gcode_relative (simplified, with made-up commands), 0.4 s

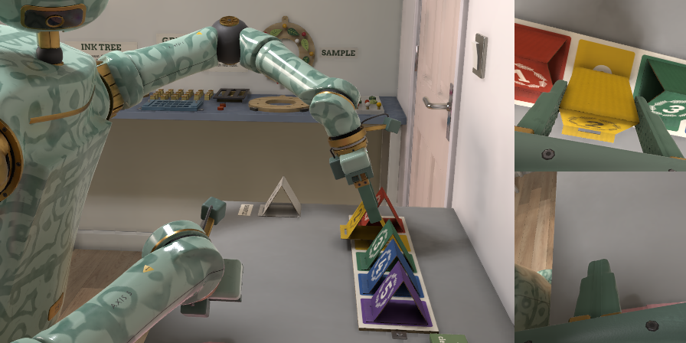R 425 -88 761, -2 82 -57, 100 2 -1, 0. L 671 271 764, 36 1 -93, 1 -100 0, 69. Base. Camera 583 -962 1200, -10 95 -29, 99 10 0

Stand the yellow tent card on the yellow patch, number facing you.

T1 G91 G1 X0.0 Y0.0 Z0.0 A0.0 B0.0 C0.0 S0.1
T2 G91 G1 X26.4 Y0.6 Z-6.2 A0.0 B0.0 C0.0 S65.9
